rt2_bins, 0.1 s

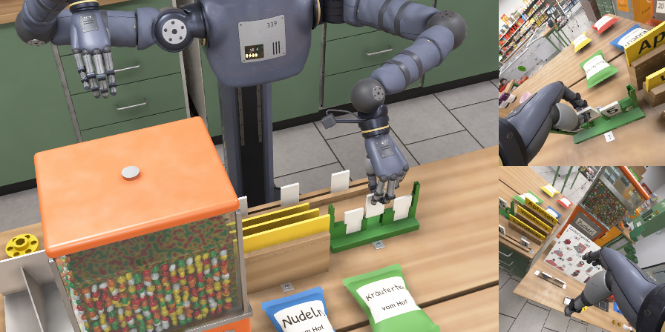R 355 -407 1268, 0 0 -100, 100 0 0, 96, tips 15 -12 123, 21 106 124, 4 106 125, -13 107 122, -28 104 102. L 634 106 1017, 4 -4 -100, -99 -12 -3, 1, tips 15 -38 125, 24 -53 126, 6 -55 125, -10 -43 56, -22 -42 51. Base. Camera 1567 -397 2041, -73 17 -67, 27 96 -4

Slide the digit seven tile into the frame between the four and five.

0 128 128 128 128 128 128 0 128 128 128 128 128 128 128 128 128 128 128 128 128 128 128 128 127 122 128 128 128 255 128 128 128 128 128 128 128 128 128 128 128 128 128 128 128 128 128 128
